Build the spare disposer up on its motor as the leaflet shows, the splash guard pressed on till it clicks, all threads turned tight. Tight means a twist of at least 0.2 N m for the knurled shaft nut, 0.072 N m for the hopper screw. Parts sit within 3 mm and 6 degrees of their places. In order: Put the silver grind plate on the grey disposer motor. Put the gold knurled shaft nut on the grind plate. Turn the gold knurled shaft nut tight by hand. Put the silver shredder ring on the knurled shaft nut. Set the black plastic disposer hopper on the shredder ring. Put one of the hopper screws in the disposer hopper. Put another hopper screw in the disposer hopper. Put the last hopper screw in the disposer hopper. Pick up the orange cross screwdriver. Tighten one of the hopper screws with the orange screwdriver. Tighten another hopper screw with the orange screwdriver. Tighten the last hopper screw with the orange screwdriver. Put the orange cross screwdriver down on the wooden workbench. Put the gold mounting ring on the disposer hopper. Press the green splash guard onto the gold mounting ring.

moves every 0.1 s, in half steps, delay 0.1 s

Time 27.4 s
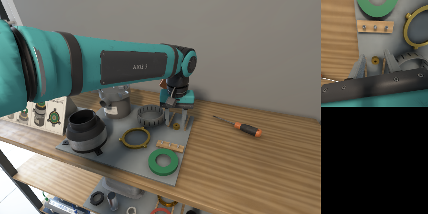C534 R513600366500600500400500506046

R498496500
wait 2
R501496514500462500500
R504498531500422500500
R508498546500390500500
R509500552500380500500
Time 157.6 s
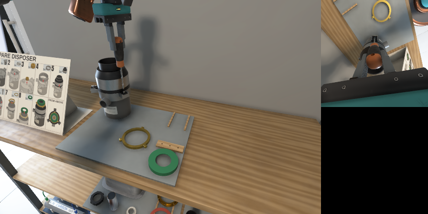C534 R463540392500600500444500417031

hold
R498502498498548500500
R498502498498594500500
R498502498498632500500
R499502496500644500500
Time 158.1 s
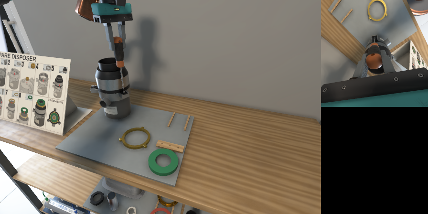C534 R463540392500600500422500437031

R499502496500646500500
R499502496500648500500
R498502498498648502500
R498502498498648502500
R498502498498648502500
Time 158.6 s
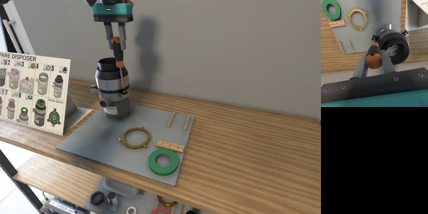C534 R463540392500600501406500534031

R496502497498648500500
R496502497498648500500
R496502497498646502500
R498502498500646502500
R498502498500648502500
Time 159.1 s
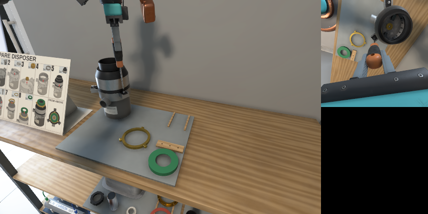C534 R463540392501600500481500598031

R498502498500648502500
R498502498498648502500
R498502498498648502500
R498500498498648502500
R498500498500648502500
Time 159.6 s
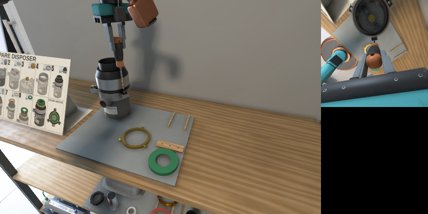C534 R463540391501600500575499566031

R498500498500638502500
R498494498
R498488498500532502500
R498486498500458502500
R498488498500404502500
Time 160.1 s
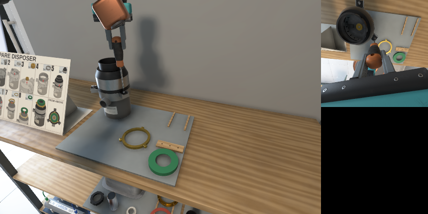C534 R463539391500600500600500504031

R498494498500372500500
R500496498500360498500
R498496498502358498500
R498496498502356500500
R498498498502356500500
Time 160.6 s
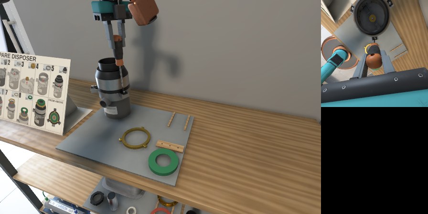C534 R463538391500600500559500580031

R500498498500356500500
R500498498500358500500
R498496498500358500500
R498496498502358500500
R498496498502356500500
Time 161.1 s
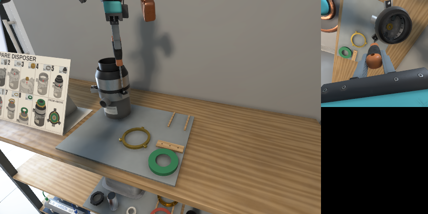C534 R463538391500600499463501593031

R498498498502356500500
R500498498502356500500
R500498498500356500500
R500496498500356502500
R498496498500358502500
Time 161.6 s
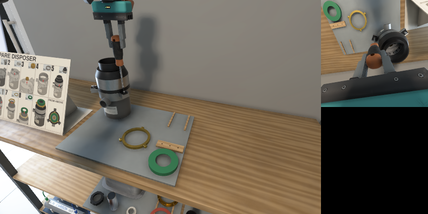C534 R463538391501600500401501517031

R498498498500358502500
R498498498500358500500
R498498498500356500500
R500496498500356500500
R500496498500356500500
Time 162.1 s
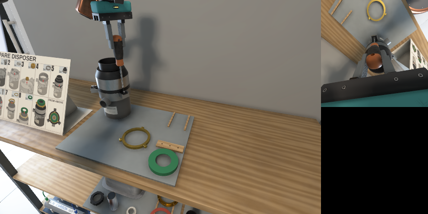C534 R463538391500600500434500425031

R500496498500356500500
R498498498500364500500
R498502498500402500500
R498506498498446500500
R500508498
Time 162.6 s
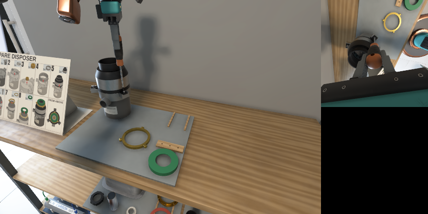C534 R463539391500600501518501402031

R500508498498504500500
R498504498500546500500
R499502496500590500500
R498500498500626500500
R498500498500632502500
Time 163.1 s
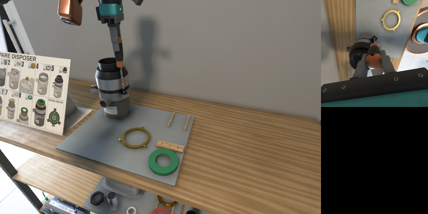C534 R463540391501600500494500400031

R500500498500600502500
hold
hold
hold
hold
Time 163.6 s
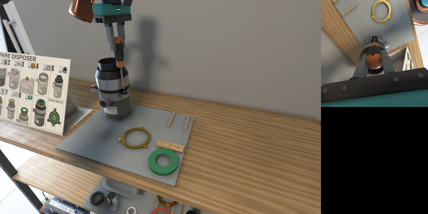C534 R463540391500600500444500417031

R498502498498546500500
R498502498498592500500
R498502498498632500500
R498502498500644500500
R499502496500648500500
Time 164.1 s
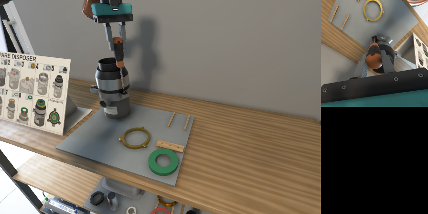C534 R463540392500600500412500453031

R499502496500648500500
R498502498500648502500
R498502498498648502500
R498502498498648502500
R498502498498646502500
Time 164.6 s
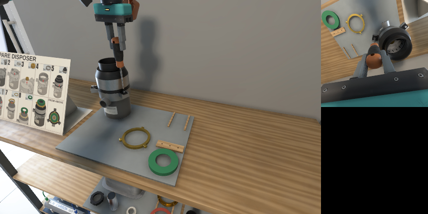C534 R463540392500600500415500553031

R496502497498646500500
R496502497498646500500
R496502497498648502500
R498502498500648502500
R498502498500648502500
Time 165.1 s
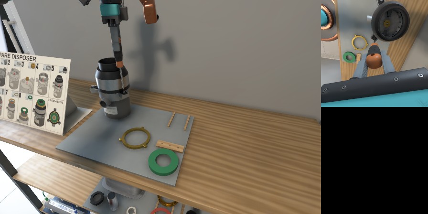C534 R463540391501600501502499600031

R498502498498648502500
R498502500498648502500
R498500500498648502500
R498500498500646502500
R498500498500638502500
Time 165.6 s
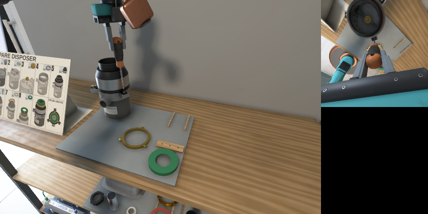C534 R463540392501600500587499549031

R498494498
R498488498500532502500
R498486498500458502500
R498488498500404502500
R498494498500372500500
